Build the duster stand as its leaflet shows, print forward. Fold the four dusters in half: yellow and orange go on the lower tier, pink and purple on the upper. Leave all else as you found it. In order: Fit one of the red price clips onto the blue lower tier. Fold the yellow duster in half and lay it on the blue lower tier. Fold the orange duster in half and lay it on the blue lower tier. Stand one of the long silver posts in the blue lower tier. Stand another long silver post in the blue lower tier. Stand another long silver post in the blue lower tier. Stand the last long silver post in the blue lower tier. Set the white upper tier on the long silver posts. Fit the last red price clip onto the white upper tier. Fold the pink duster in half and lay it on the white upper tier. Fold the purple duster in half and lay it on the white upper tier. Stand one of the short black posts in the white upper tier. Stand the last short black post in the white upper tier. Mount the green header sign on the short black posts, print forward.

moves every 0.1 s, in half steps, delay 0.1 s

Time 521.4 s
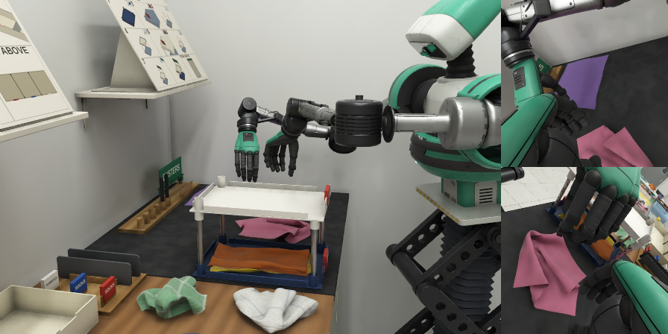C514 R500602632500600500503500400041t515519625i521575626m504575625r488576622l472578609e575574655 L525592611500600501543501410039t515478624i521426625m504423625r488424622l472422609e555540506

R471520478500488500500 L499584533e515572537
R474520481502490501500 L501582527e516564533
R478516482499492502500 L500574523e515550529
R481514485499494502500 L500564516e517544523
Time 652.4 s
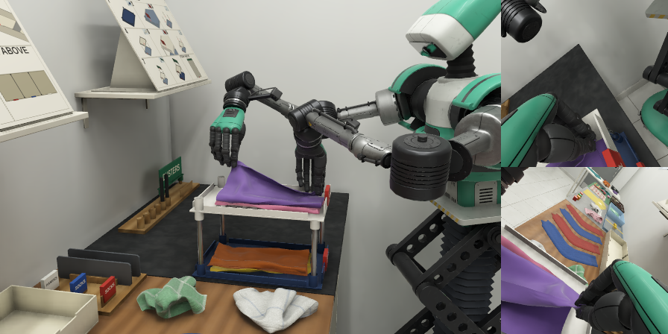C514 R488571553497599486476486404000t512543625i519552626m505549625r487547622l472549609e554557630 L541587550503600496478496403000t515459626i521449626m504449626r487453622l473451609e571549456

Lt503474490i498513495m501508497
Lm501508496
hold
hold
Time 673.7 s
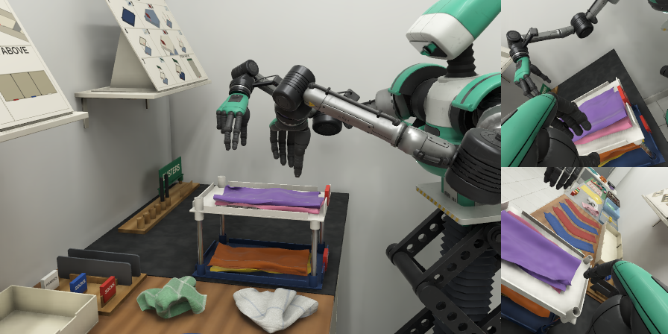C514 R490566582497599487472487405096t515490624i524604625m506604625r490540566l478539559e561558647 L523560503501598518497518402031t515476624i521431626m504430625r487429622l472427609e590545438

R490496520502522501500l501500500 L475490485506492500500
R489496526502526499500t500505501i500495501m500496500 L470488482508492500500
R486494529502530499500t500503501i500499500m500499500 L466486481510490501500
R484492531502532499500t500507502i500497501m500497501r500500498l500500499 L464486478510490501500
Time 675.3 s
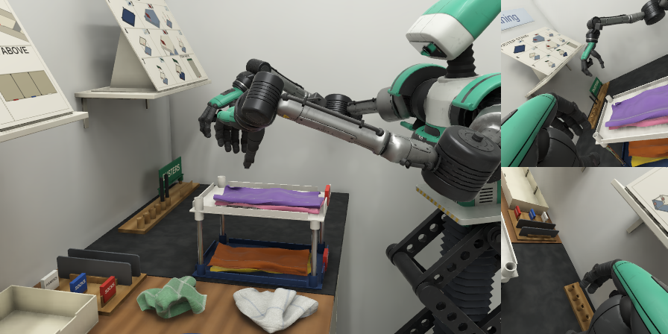C514 R477564609487599496409486460058t515512624i523584625m506585625r490540566l478539560e570555660 L496551489488590543524544414031t515476624i521431626m504430625r487429622l472427609e582545444

R483502541498532506500t500504500i500495500m500495500 L470492490508486502500
R483502541498530506500i500495500m500495500 L471492492508488502500
R484502537498528506500t500504500i500495500m500495500 L475494493507490504500
R485502531499524504500t500504500i500495500m500495500 L479494494507490504500
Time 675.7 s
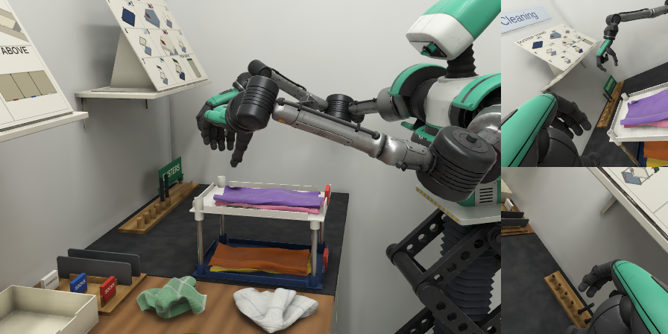C514 R473564618482598498403482482047t515516624i523578625m506577625r490540566l478539560e572555662 L489549488483587547531550419031t515476624i521431626m504430625r487429622l472427609e581545445

R489502526499520504500t500504500i500495500m500495500 L483496495506492502500
R492500521499516502500t500504500i500495500m500496500 L486498496504494501500
R494502515499512502500t500504500m500497500 L490498499504494501500
R495500511499508502500t500501500i501500500m500499500 L494498500
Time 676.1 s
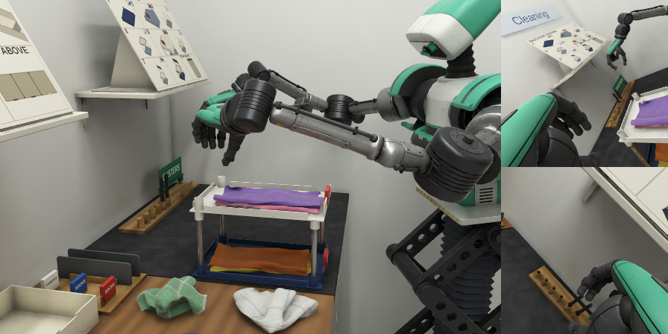C514 R470565623480598500402480496036t515521624i523571625m506571625r490540566l478539560e572556662 L485548487479585549534553422031t515476624i521431626m504430625r487429622l472427609e580546446

Rt500504499i500498499m500497499r500500499l500500499
Rt500501500i500499500m500499500r499500500
Rt500502500m500499500r499500500
Rt500507499i500497500m500497499r500500498l501500498
R500504500t500501500i500500501m500501500r501500500l501500500 L500504500
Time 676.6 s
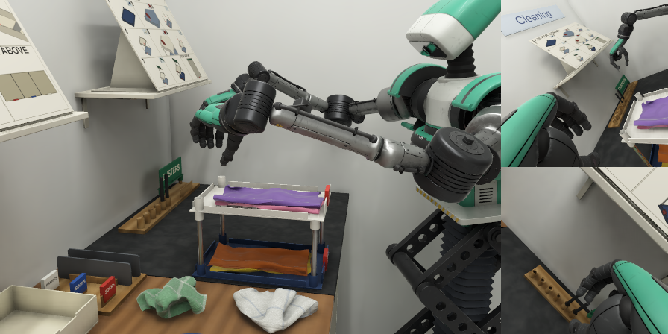C514 R470565624479598500402479498031t515524624i524570625m506569625r489540566l478539559e572556662 L485548487478584549535554423031t515476624i521431626m504430625r487429622l472427609e580546446

R500518500t500499500i500501500e495526495 L500516500e492534506
R500536500501500498500r500500501e490554491 L498534499e485568510
R499554498e486574490 L498554501e482590514
R496558499e490576491 L496560501e484592514
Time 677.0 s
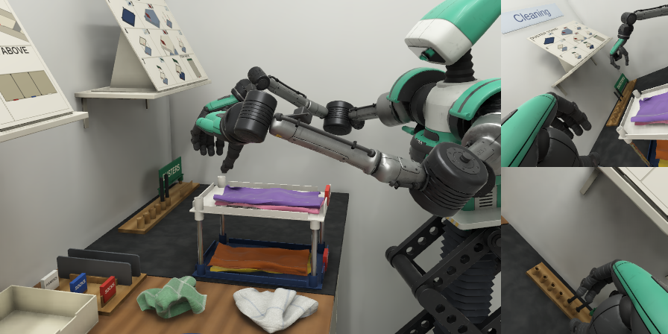C514 R470570624480598500402480498031t515524624i524570625m506570625r490540566l479539559e572561661 L485553487478584549535554423031t515476624i521431626m504430625r487429622l472427609e578553447

R498550501e491566494 L498550499e485578510
R502542501e490558497 L502542501501500498500e486566507
R502536499e488556497 L504534501e486562505
R502538501e488558497 L502538501e486566507
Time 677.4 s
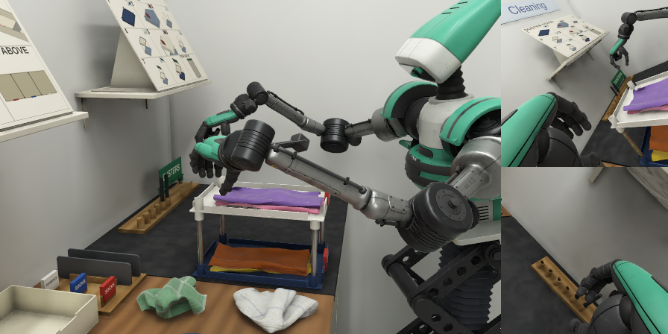C514 R470581624480598500402480498031t515524624i524570625m506570625r490540566l479539559e570575660 L484564487479584549536554423031t515476624i521431626m504430625r487429622l472427609e575570449

R500540500e488560497 L500540500e486568507
R500538500e486560496 L500540500e483568508
R502528499e483560493 L502528501499502502500e481566509
R504512501e481550493 L504512501e479554509
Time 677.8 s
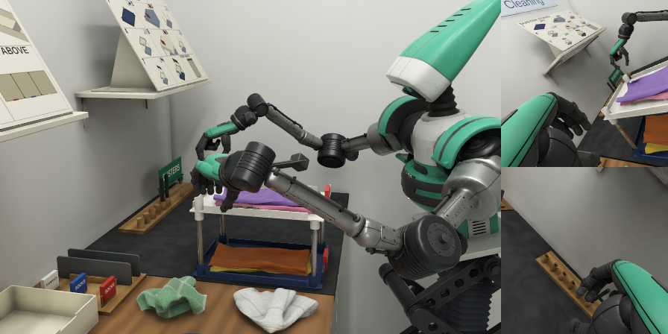C514 R470589624480598500402480498031t515524624i524570625m506570625r490540566l479539559e568588660 L484573487479584549536554423031t515476624i521431626m504430625r487429622l472427609e573584450

R504498501499500502500e488528493 L506498502499500502500e485530510
R502494501
hold
hold
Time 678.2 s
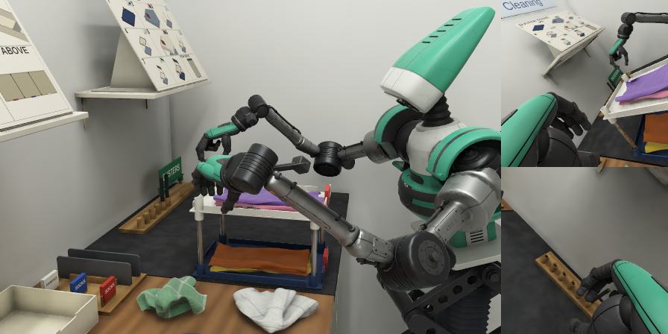C514 R470589624479598500402479498031t515524624i524570625m506570625r490540566l479539559e565594658 L485572487478584549535554423031t515476624i521431626m504430625r487429622l472427609e570591452

L498504499
R495504503
R489502511500502500500
R480502522500506500500
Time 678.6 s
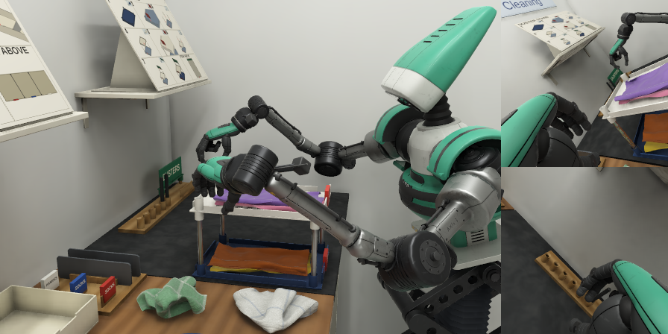C514 R469590624479598500402479498031t515524624i524570625m506570625r490540566l479539559e566594658 L485573487478584549535554423031t515476624i521431626m504430625r487429622l472427609e570591452

R468506533501508498500
R456508542501510498500
R443510551500514500500
R435514557500516500500
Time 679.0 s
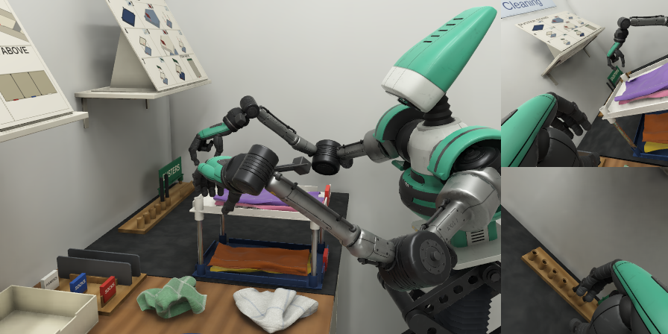C514 R462591632481598501402481504031t515524624i524570625m506570625r490540566l479539559e563593657 L485573487478584549535554423031t515476624i521431626m504430625r487429622l472427609e570591452

R431516556500516500500
R430514554500516500500
R427516549500514500500
R428516545500510500500
